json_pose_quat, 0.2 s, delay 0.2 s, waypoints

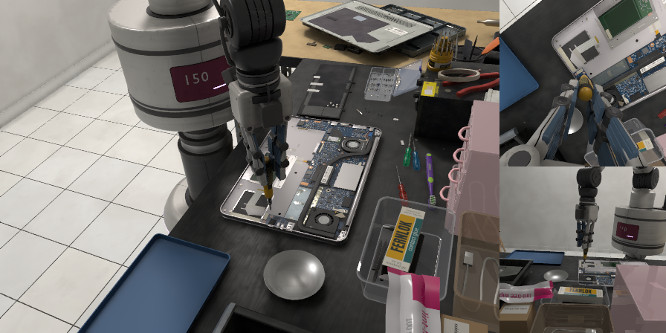R 522 11 139, 3 0 -100, -1 100 0, 20. Camera 1081 -179 616, -75 21 -63, 34 93 -10
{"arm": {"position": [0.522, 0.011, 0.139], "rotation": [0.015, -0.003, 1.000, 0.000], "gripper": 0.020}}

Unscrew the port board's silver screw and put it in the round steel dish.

{"arm": {"position": [0.521, 0.008, 0.139], "rotation": [0.015, 0.237, 0.971, -0.004], "gripper": 0.011}}
